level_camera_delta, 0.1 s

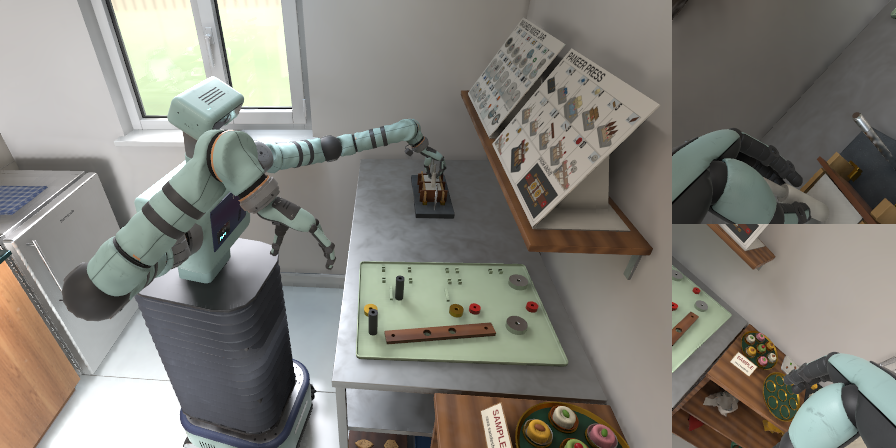R -75 437 543, 0 100 0, 96 0 -28, 81, tips 13 -10 103, 18 89 104, 3 90 105. L 336 752 1388, 5 100 -2, -99 5 10, 15, tips 13 -25 104, 21 -50 106, 5 -54 105. Base. Camera 874, -2 57 82, 100 4 0

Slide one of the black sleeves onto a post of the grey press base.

R500500500 L500495500500500500523t500511500i499486500m500489500 B500500500
